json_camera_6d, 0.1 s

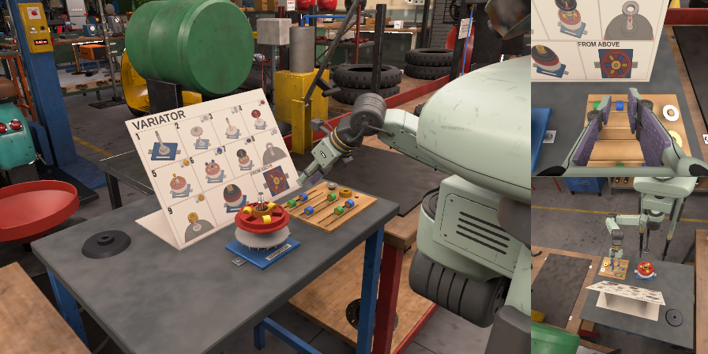R 106 0 1015, -44 53 73, 70 -31 65, 26. Camera 500, -3 -91 -41
{"arm": {"position": [0.106, 0.000, 1.015], "rotation": [-0.570, -0.788, 0.232, 0.696, -0.313, 0.646], "gripper": 0.026}}

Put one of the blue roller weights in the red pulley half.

{"arm": {"position": [0.101, 0.021, 1.031], "rotation": [-0.573, -0.787, 0.229, 0.692, -0.315, 0.650], "gripper": 0.029}}
